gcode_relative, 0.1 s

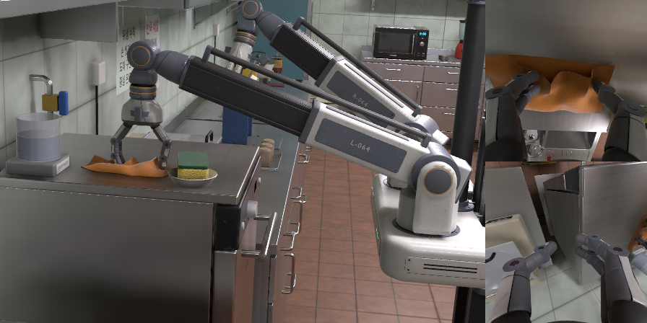R 560 -226 1284, 17 34 -92, 6 93 36, 28, tips 0 -23 146, 12 22 147, -12 22 147. L 703 186 1190, 2 1 -100, -100 2 -2, 82, tips 0 50 146, 12 -49 147, -12 -49 147. Camera 293 1806 1632, 11 -96 -25, -99 -12 4

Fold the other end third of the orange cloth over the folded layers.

T1 G91 G1 X0.0 Y0.0 Z0.0 A0.0 B0.0 C0.0 S27.9
T2 G91 G1 X-3.5 Y-6.3 Z-0.4 A0.0 B0.0 C0.0 S84.3
